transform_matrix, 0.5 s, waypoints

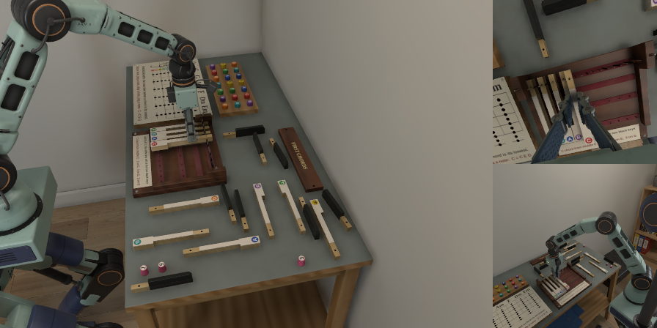R 498 249 70, 1 0 -100, 1 -100 0, 12. Base. Camera 458 -790 839, 15 74 -66, 98 -21 -1
matrix: 1.000 0.010 0.009 0.498 0.010 -1.000 0.002 0.249 0.009 -0.002 -1.000 0.070; gripper: 0.012
base: 0.000 0.000 0.000

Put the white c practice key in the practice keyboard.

matrix: 1.000 -0.003 0.004 0.498 -0.003 -1.000 0.003 0.249 0.004 -0.003 -1.000 0.061; gripper: 0.000
